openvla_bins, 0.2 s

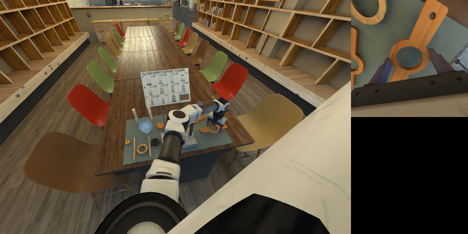R 276 78 885, 0 69 72, 76 47 -45, 82. Base. Head -32 46. Camera 1467, 0 -69 -72

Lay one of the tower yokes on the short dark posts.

136 106 107 128 128 128 168 128 128 128 128 128
